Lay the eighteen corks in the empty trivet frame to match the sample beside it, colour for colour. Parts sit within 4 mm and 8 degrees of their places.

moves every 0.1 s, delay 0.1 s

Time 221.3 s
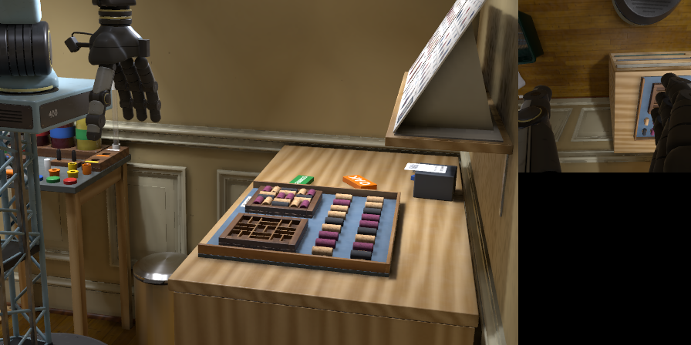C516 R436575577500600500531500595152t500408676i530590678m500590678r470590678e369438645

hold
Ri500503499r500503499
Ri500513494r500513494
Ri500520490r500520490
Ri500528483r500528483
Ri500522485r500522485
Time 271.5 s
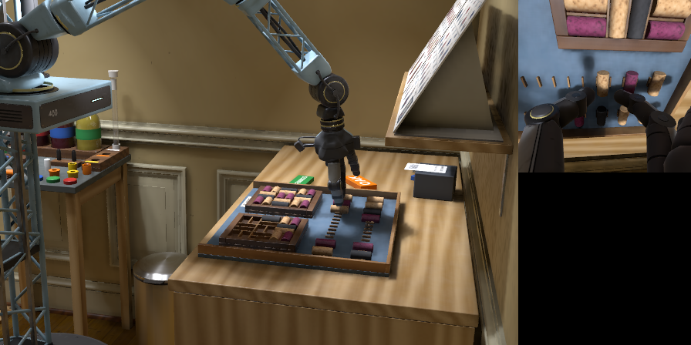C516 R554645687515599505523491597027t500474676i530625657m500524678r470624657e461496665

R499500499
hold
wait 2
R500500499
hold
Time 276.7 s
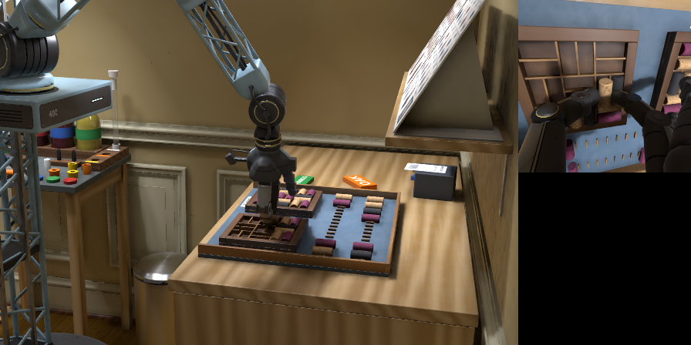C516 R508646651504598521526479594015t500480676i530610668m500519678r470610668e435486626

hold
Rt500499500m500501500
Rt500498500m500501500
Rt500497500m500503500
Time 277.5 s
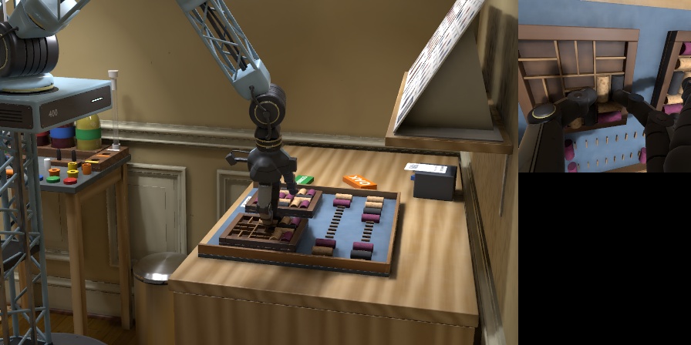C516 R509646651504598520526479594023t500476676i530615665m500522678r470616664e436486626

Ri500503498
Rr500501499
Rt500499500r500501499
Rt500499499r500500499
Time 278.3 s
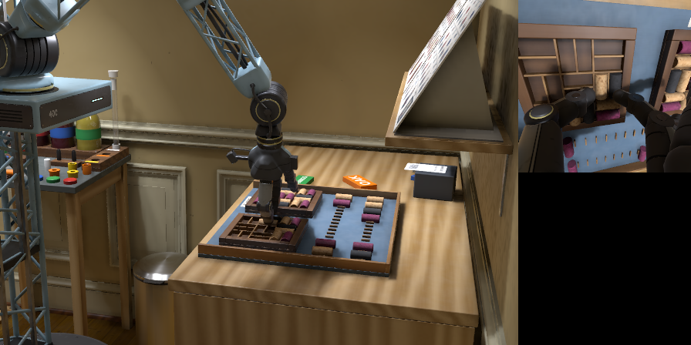C516 R509644651504598520526479594026t500474676i530620661m500523678r470617663e435485626

R547484514496500497500i500503497m500501500
R561492518495500496500i500502498
R566496520495499495500
R567499520495499495500r500501499
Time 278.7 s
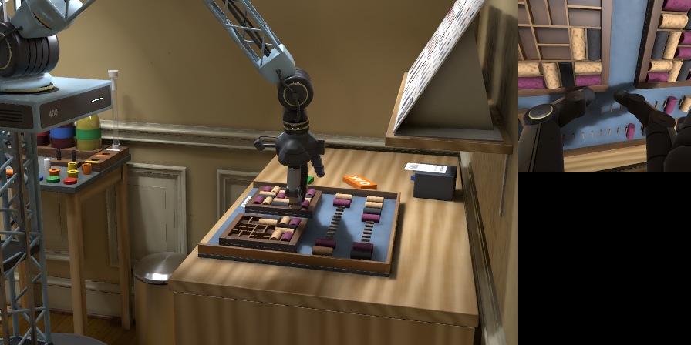C516 R529639657508599515525483595028t500473676i530624658m500524678r470624658e441485635

R568500519495500495500
R567500519495500495500
R564501519495500494500
R553509516496500495500
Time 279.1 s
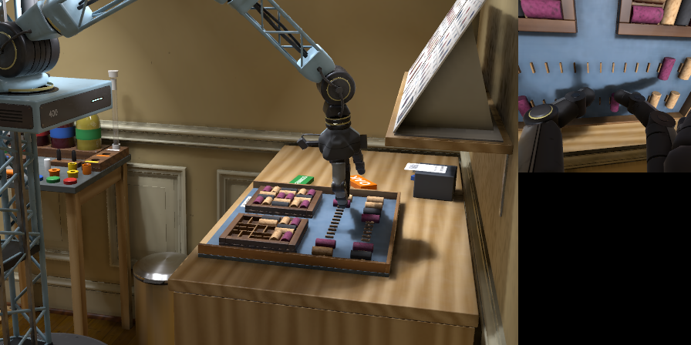C516 R557638666513599509523488597028t500473676i530624657m500524678r470624657e455496647

R539516512496500496500
R522517506497500496500
R509513502
hold
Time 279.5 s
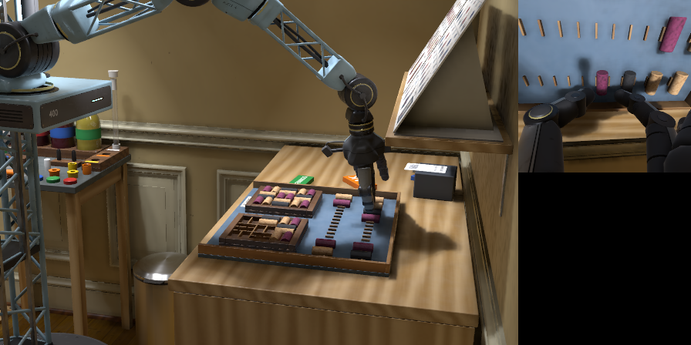C516 R571644670518598505523491597028t500473676i530624657m500524678r470625657e464507656

R500503499
hold
hold
R500508499
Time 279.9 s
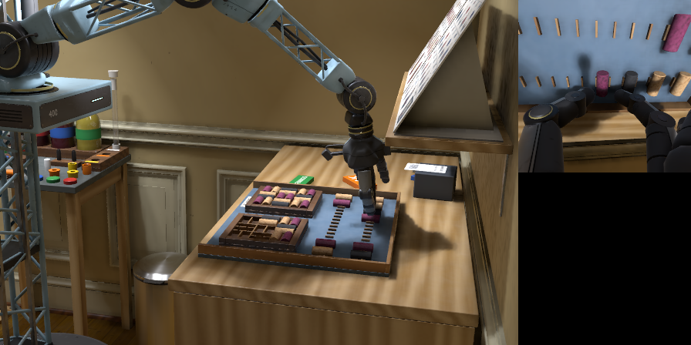C516 R571645670519598505523491597028t500473676i530624657m500524678r470625657e464509656

R499515500
R499516500
R500510500
R500506500
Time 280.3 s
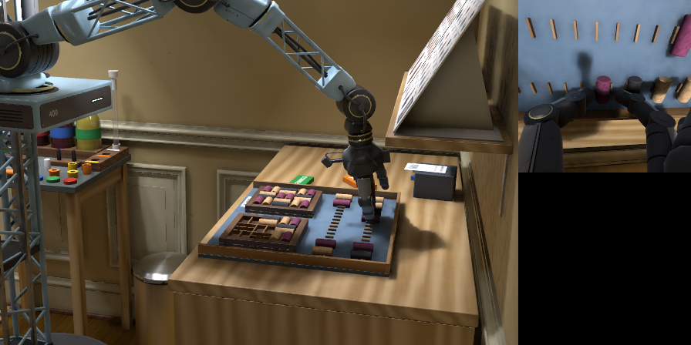C516 R571650670519598505523491597028t500473676i530624657m500524678r470625657e466511656

R500504500t500502500m500497500
R500502500t500505500m500494500
R499501499
Rt500505500m500494500
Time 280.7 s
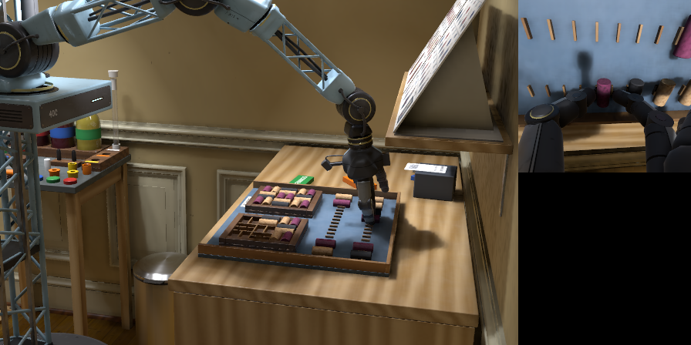C516 R571652670519598505523491597022t500475676i530624657m500521678r470625657e466513657

Rt500505500
Rt500502500m500496499r500499501
Rt500502499i500495505m500495498r500494505
R500499500500501500500t500503499i500493506m500493498r500493506
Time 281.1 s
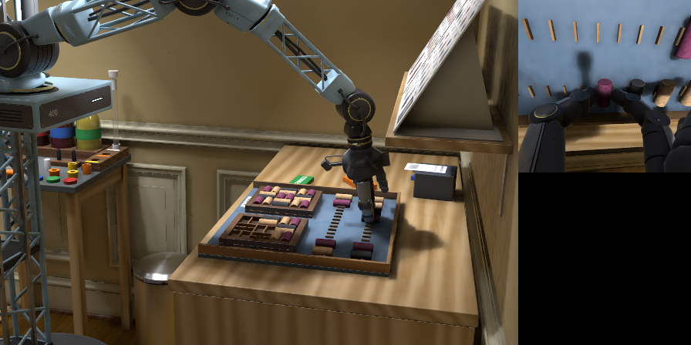C516 R571652670519598505523491597016t500479676i530624657m500518679r470624657e466513656

R499491500500503500500i500493506r500492506
R496481499501507500500i500496503r500493506
R486470495503517501500t500504499i500501499m500495498r500494505
R473466489505527501500i500503498r500495503
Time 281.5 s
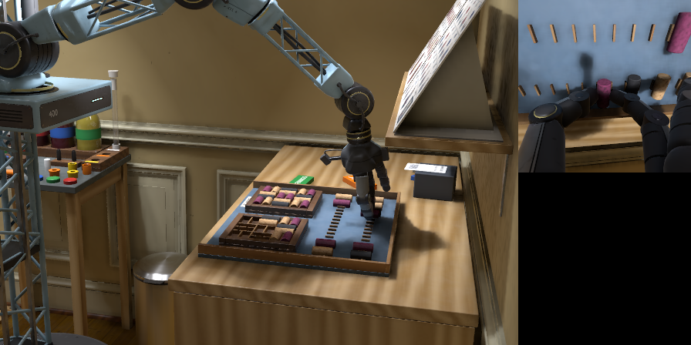C516 R570647670519598504530490595015t500478676i530614666m500517679r470616664e465509657

R457475483506534501500r500501499
R445489477506537501500r500501499
R439499475506538500500i500501499r500498501
R439501475506539499500
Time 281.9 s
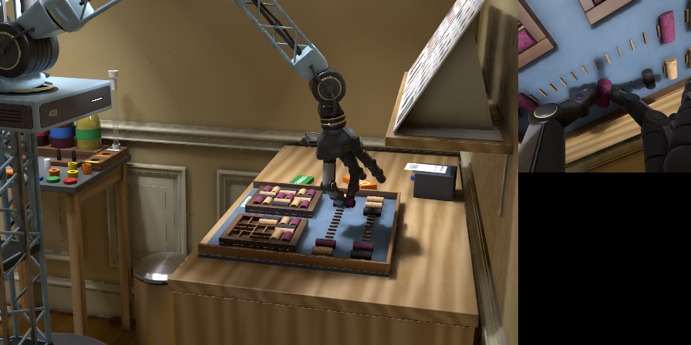C516 R552639661521598502571483568015t500479676i530617664m500517678r470614666e456490658

R438500476506539498500
R439500477506538498500i500498501
R441501477505537497500
R445502478504535497500i500497502
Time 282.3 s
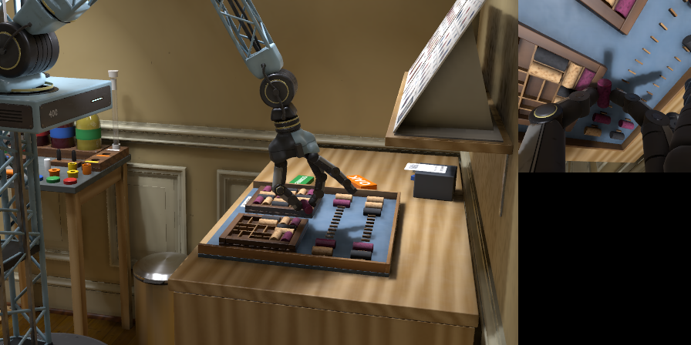C516 R526639651525597499595476518015t500479676i530615665m500517678r470610668e446475661

R455505483503529497500i500496503
R466509487502523498500
R481510493501515499500
R492509497500508500500
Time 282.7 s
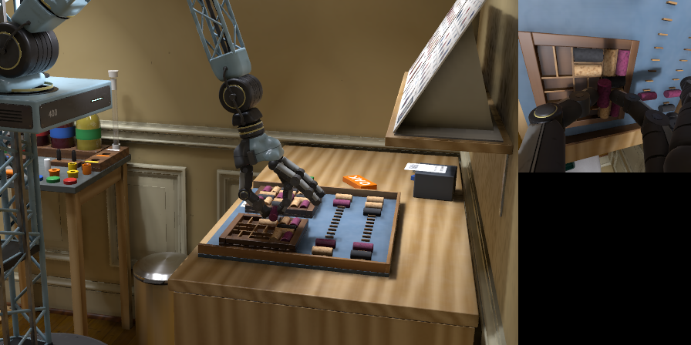C516 R509641643528596492593471478015t500479676i530611668m500517678r470610668e441469663

R498505500499503500500
hold
hold
hold
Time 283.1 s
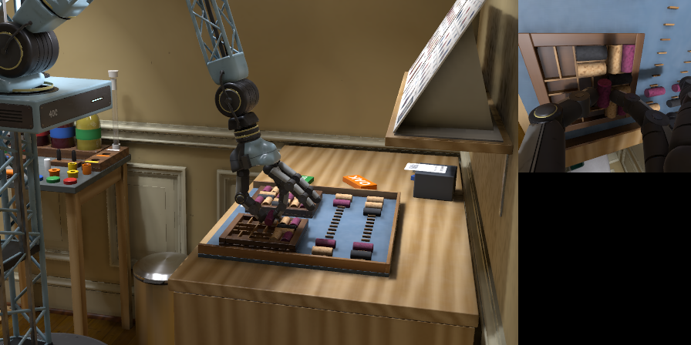C516 R508643643528595490592470474015t500479676i530611668m500517678r470610668e443470665

hold
R500505498501500500500
R500510496501499500500
R500511496501499500500
R499509498t500503499m500496499
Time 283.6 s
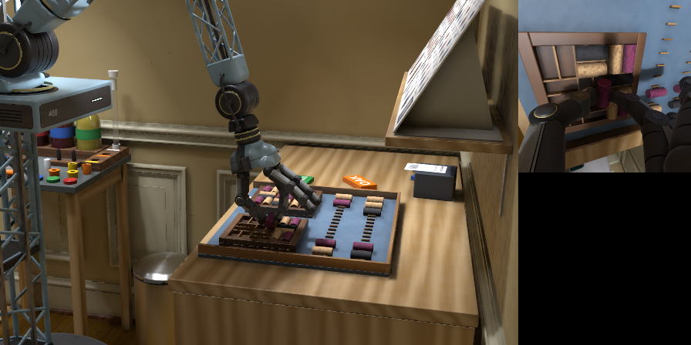C516 R508645642528596491592471474015t500479676i530611668m500517678r470610668e443472663

R499505499t500501500m500499500
R499502498t500499500m500501500
hold
Rt500499500m500501500
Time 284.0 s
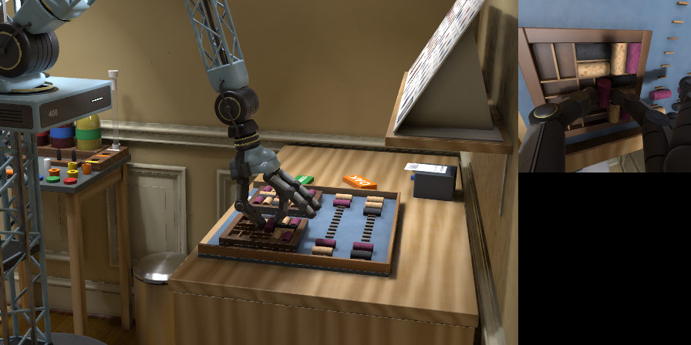C516 R508647642528596491592471474017t500478676i530611668m500518678r470610668e444473661

Rt500499500m500501500
Rt500497500m500504500
hold
Rm500505501
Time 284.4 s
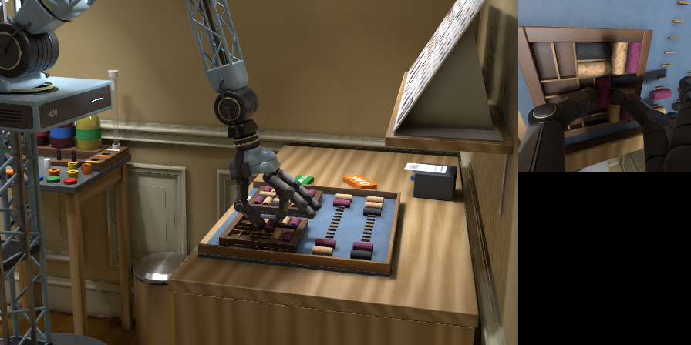C516 R508647642528596491592471474019t500477676i530611668m500519678r470610668e444473661

Rt500500499
Rm500503500
hold
Rm500500499
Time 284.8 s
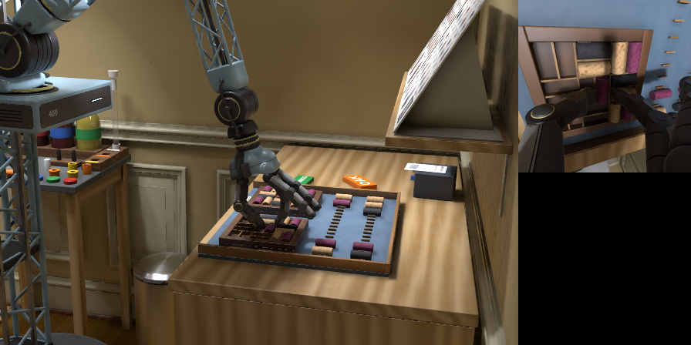C516 R508647641528596491592471474024t500475676i530611668m500523679r470610668e444473661

R501498500t500498500i500506495m500502500r500507496
R502491502500498500500i500510492m500501500r500510493
R505482506500493501500i500511491r500510492
R516479518499482503500i500509493
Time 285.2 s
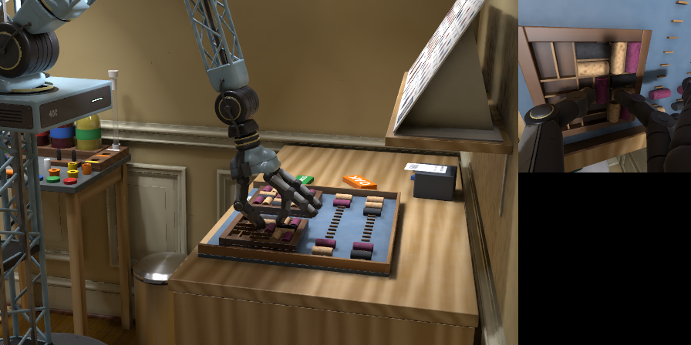C516 R508646642528596492592471475027t500475676i530615665m500524678r470617664e443473661

R529481531498472504500r500507494
R540489544497466505500
R544495549496463504500i500501499r500507494e515513510
R546499552496461504500r500504496e519519510
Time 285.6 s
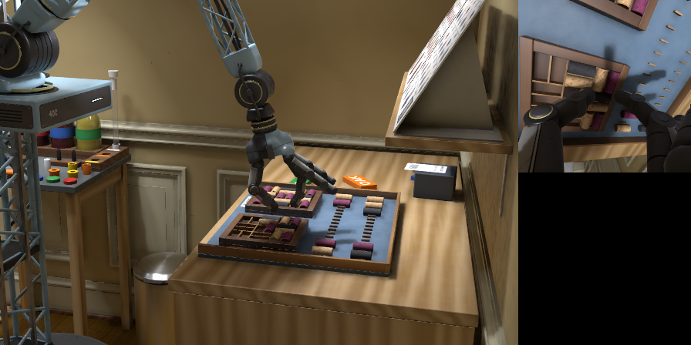C516 R518639654525597499596476510027t500474676i530624657m500525678r470621661e442471663

R547500552496461503500
R547500552495461502500
R546500552494461501500r500504496
R544500551495463501500r500503497
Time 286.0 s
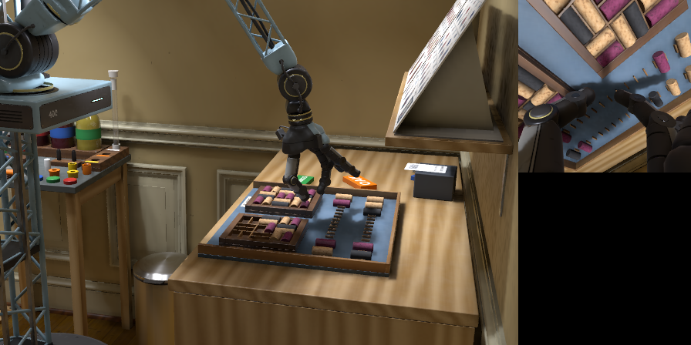C516 R537638676519598504576483562027t500474676i530624657m500525678r470621660e451480667

R541502547495466500500
R532509536496471499500
R522516526497477498500
R512516513498486498500r500503497
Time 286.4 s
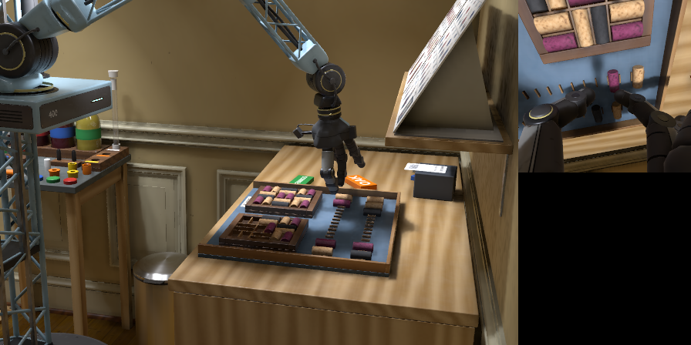C516 R554640695515599505537490592027t500474676i530625657m500525678r470620661e460492672

R504511504499493499500
R500505501500497499500
Rr500503497
Rr500503497
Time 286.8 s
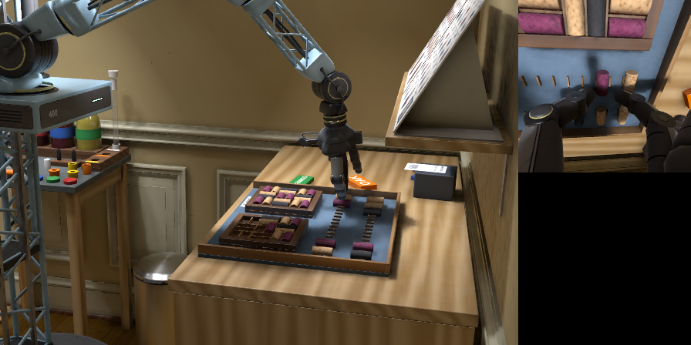C516 R557645699516599505523491597027t500474676i530625657m500525678r470619662e463498672

Rr500503497
R500501499r500503497
R499508499
R499514499r500505496
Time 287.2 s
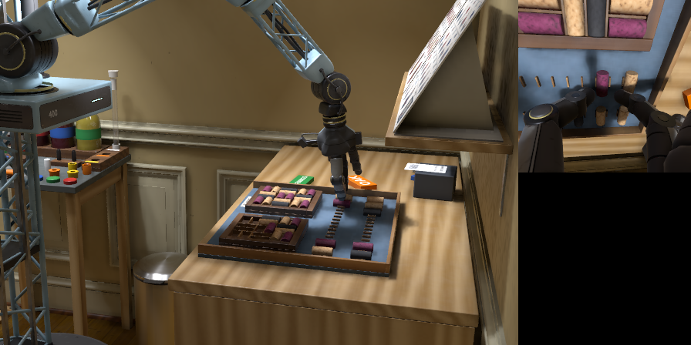C516 R557646699516599505523491597027t500474676i530625657m500525678r470616664e463498672

R499515500
R499510500
R499506500r500505496
R499503500t500501500m500498500r500504496
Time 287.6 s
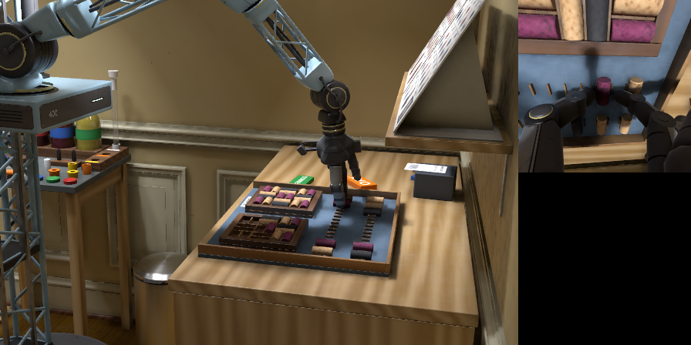C516 R556651699516599505523491597027t500474676i530625657m500525678r470621660e465501673

R500502500t500504500m500495500
R500501500r500503497
R500501500t500504500m500495500
Rt500504500m500495500
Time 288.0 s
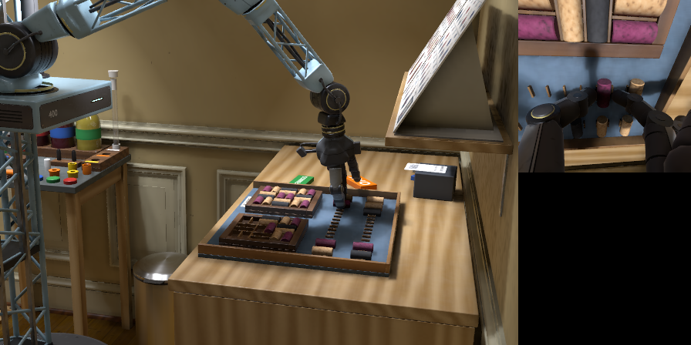C516 R556652699516599505523491597020t500477676i530625657m500520678r470621661e465501673

Rt500504500
Rt500501500i500499501m500497499r500503497
R500498500t500502499i500494505m500496498r500500499
R499492499500501500500t500503499i500493506m500494498r500499501
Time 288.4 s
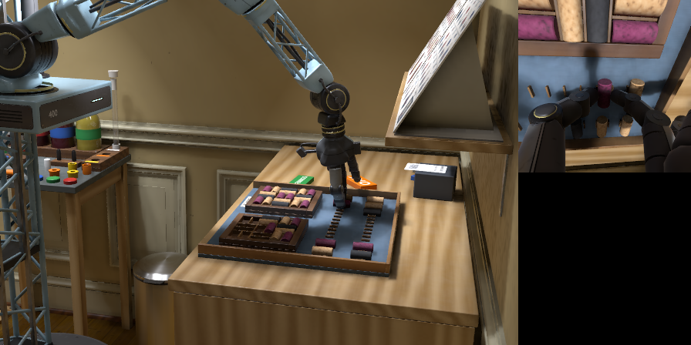C516 R556652699516599505523491597016t500478676i530623658m500518678r470619662e465501673

R498483498501505501500i500492506r500499501
R491472491502513501500i500492506
R483466483502522502500i500493505r500499500
R470473471503529502500
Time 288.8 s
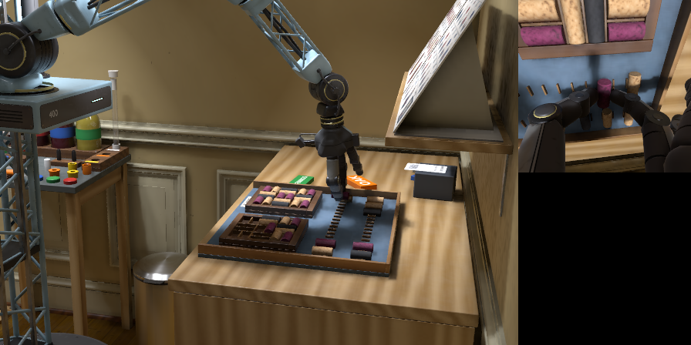C516 R554644696516599505535490593015t500479676i530615665m500517678r470618663e462496672

R460487461504533502500
R455497454504534501500i500498501r500495504
R454499454504534501500
R453500456505534500500
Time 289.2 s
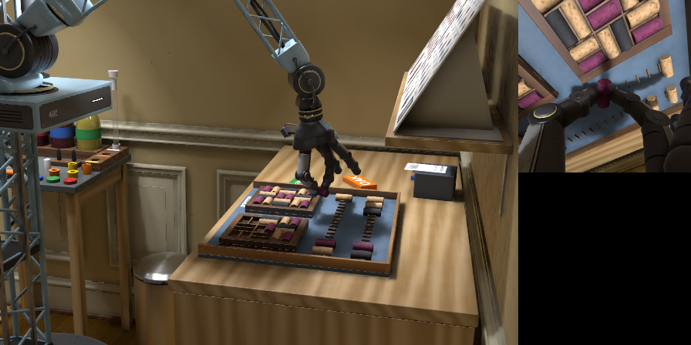C516 R538638680516599503574486566015t500479676i530611667m500517678r470615665e453482671

R454501455505534500500m500496499r500498501
R454501454504534500500r500501499
R455500455504533500500
R457500459503531499500r500499500
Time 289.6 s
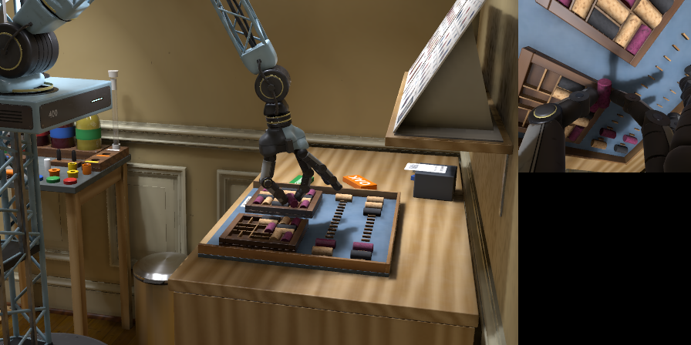C516 R517638659518598501597482516015t500479676i530610668m500518678r470612667e443471664

R461502461503529498500
R469506470502524499500
R478509478501518499500
R488509489500511500500
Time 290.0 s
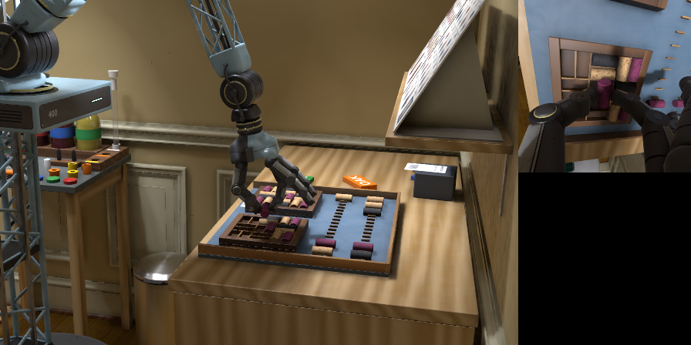C516 R504640646520598498596480482015t500479676i530610668m500518678r470610668e438468660

R495507495500506500500
R499505500
R500502500
hold
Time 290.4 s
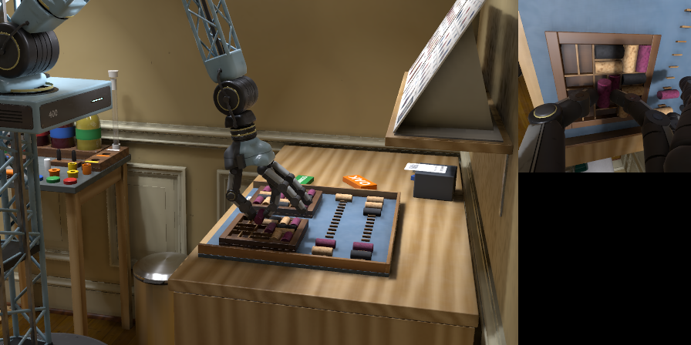C516 R502642644521598496594479474015t500479676i530610668m500518678r470610667e439469659

hold
R500505499
R500510497501500500500
R500510498
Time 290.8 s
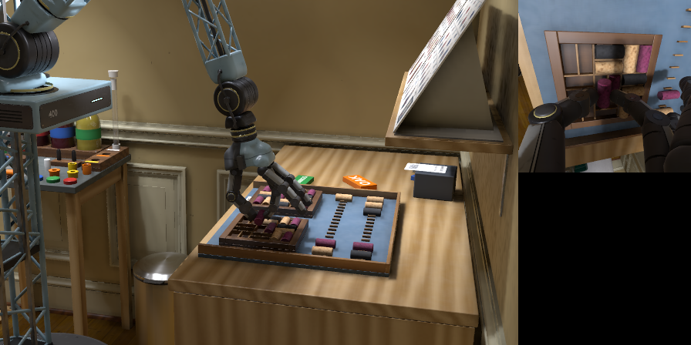C516 R502644643520598496595479475015t500479676i530610668m500518678r470610667e440470659

R500506498m500496499
R500503499t500501500m500499500
Rt500499500m500501500
hold
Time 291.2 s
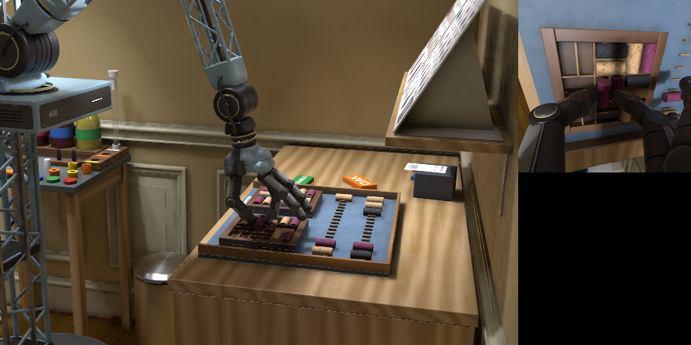C516 R502646642520598497595480474016t500479676i530610668m500518679r470610667e441472657

R499500499t500499500m500501500
Rt500498500m500501500
Rt500497500m500503500
Ri500503498r500503498
